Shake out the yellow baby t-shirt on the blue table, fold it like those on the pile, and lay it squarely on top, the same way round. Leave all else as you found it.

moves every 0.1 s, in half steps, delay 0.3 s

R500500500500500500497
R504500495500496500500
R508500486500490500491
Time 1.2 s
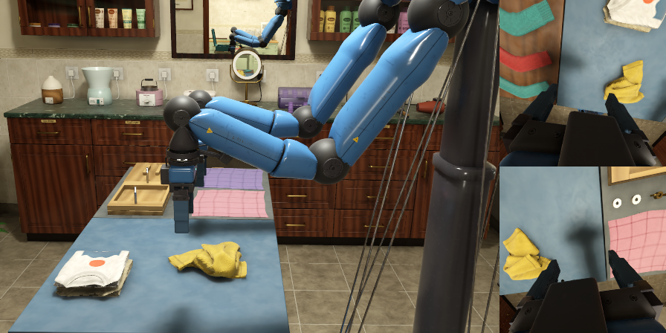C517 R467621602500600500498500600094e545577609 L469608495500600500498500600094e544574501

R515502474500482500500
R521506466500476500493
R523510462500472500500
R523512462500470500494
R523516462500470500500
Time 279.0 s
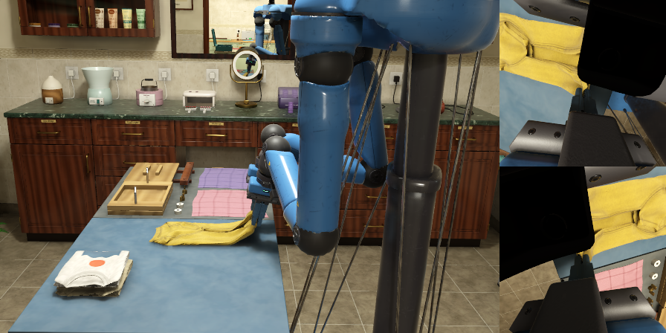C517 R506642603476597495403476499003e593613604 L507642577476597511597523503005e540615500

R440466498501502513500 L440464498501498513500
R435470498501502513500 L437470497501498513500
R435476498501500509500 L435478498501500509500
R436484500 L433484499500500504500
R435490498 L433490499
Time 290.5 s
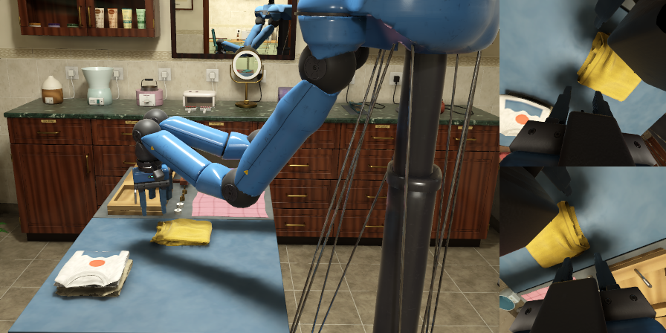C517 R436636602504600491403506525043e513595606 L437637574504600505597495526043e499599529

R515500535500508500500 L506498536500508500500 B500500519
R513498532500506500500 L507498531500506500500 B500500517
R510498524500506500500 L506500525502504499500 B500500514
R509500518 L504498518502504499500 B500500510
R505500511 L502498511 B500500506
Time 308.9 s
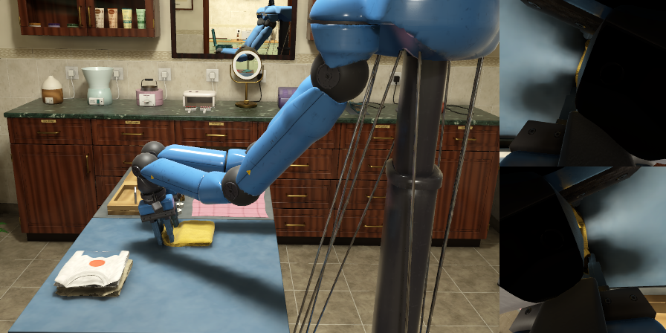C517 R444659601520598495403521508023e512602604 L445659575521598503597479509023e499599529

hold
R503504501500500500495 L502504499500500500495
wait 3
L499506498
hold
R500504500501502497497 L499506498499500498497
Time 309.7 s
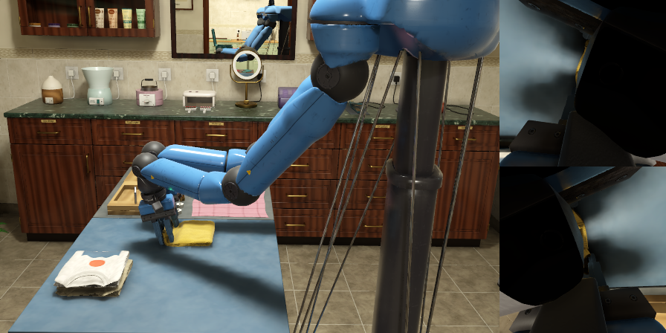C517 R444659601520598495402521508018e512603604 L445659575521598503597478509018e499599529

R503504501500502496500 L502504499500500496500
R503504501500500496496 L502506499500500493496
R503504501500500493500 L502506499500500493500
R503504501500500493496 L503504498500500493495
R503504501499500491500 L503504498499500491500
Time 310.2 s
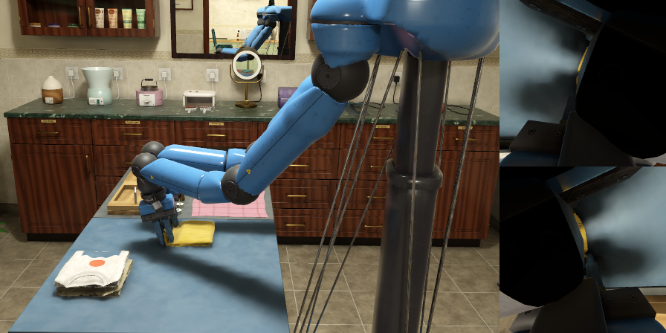C517 R445659601522597494403523509013e511602604 L445659575524597504597476509013e498598530

R504504500501500490495 L503506498499500491495
R504504500500500488495 L504506500500500488500
R504504500500500488500 L504506500499500487500
R504502500500500488500 L503506498498500489500
R504502500501500490500 L503504498499500491500
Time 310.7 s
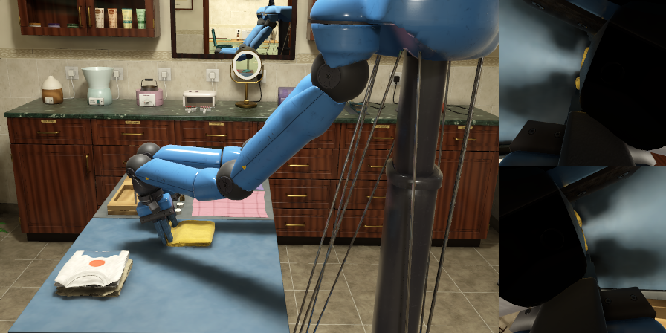C517 R446659601530595495405530509006e507599604 L446659575531595504594468509006e494594531

R503502501499500491500 L503504498500500493500
L503506498500500496500
R501504502501500497500
L502504499499500498500
hold
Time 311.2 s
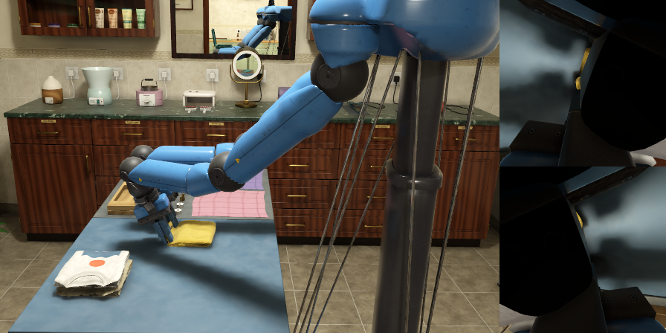C517 R446659601538592494408539508006e503595604 L447659575540592504591460509006e490591532

hold
hold
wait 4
R500498500499500503500 L500500500500500504500
R500492500500500504500 L499494498499500510500
R498484501500500507500 L499486498499500513500
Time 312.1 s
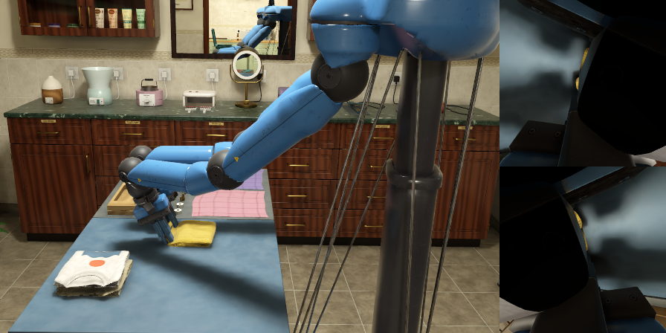C517 R446659601539592495408539508006e502595604 L447659575540591504591460509006e490590532

R496480500500500512500 L497482499500500512500
R493478500500500514500 L496478500500500514500
R494476499501500516500 L493476500499500517500
R493476500500500519500 L493476500499500517500
R493478500499500517500 L493476500501500516500
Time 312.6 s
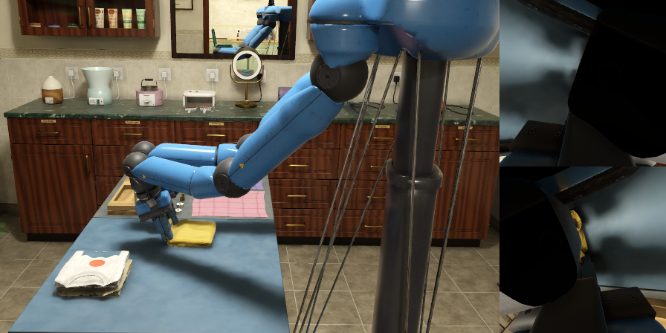C517 R445656601532595495406532508006e507599604 L446656575531595504594468509006e496596530

R494482501500500514500 L494482499500500514500
R496488500501500509500 L494490499499500510500
R497494499500500504500 L497496499
L498498501501500502500
hold
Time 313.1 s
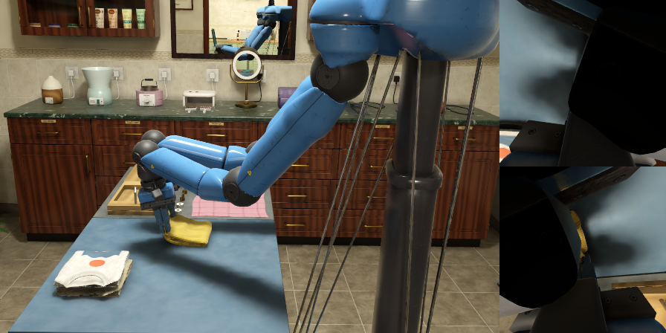C517 R444650601517598495402518508006e513603604 L444650575517599503598483509006e500600529

hold
R498494501500500507500 L499492498500500504500
R496484500499500513500 L496484500499500510500
R494476499500500519500 L493476500499500513500
R490468499500500523500 L490468499500500514500
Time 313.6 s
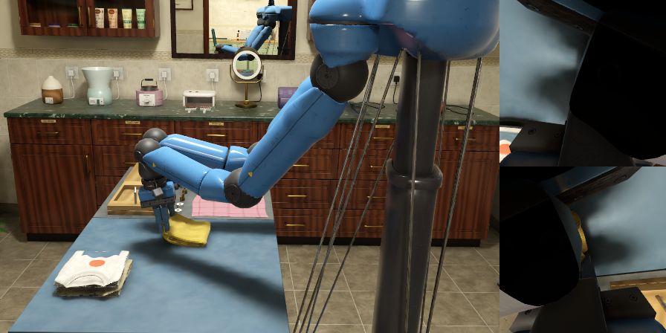C517 R443649601516599495402516508006e514603604 L444650575515599504598484509006e501600529

R490466499499500524500 L488464500499500517500
R490464499499500524500 L488464500499500517500
R490464499498500520500 L490464499501500516500
R490462499499500517500 L490462499500500514500
R490462499501500516500 L490462499500500514500
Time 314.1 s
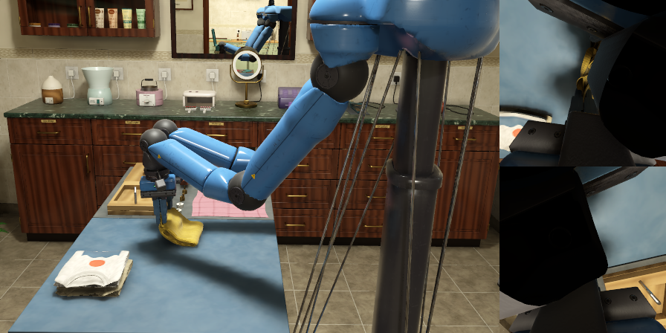C517 R441642601496600494400496509005e520608604 L441642575502600503600498509006e503602529

R490462499500500514500 L490460499500500514500
R490460499500500514490 L490462499500502514500
R488460500500500514500 L487462499500502514500
R487462499500500512500 L487462499500500512500
R487462499499502510500 L486462497500500512500
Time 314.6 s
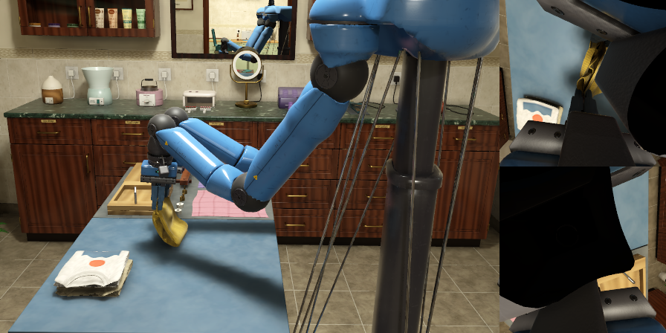C517 R438631601480598493402481509005e522608604 L438631575488599503599512509006e505603529

R488462496500502512500 L486462497500502512500
R488464496500502512500 L486462497500502512500
R491470496501500509500 L488468496499502510500
R493478497499500506500 L491478496500500507500
R496488498 L496490498500500504500
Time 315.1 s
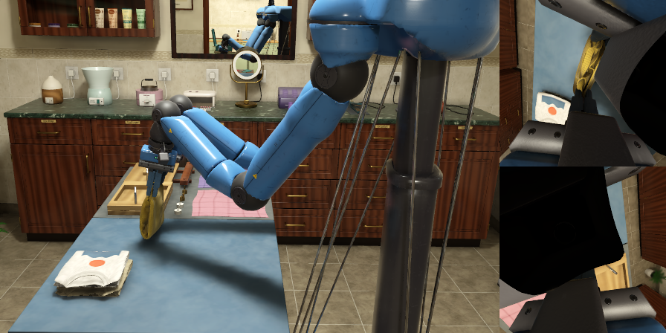C517 R435621600469595493405470510005e520608604 L434621574477597504597523508006e504602530

R498496501501500502500
R498500501501500502500 L500500500
R500500500
hold
hold
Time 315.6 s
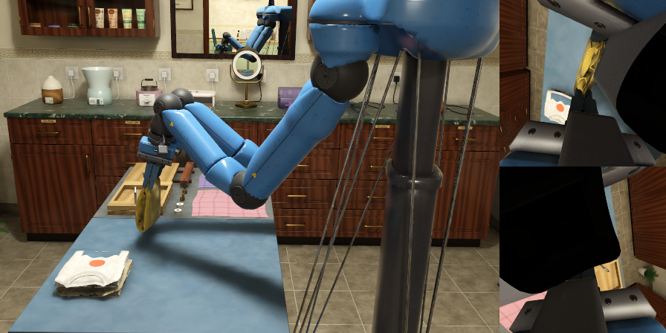C517 R433617600466594493406466510005e519607604 L433617574473596504596527507006e504601530

hold
hold
R499492494498506501500 L492492495499504503500
R494486487498512501500 L484484489499510503500
R490478480497516502500 L475478483502516503500
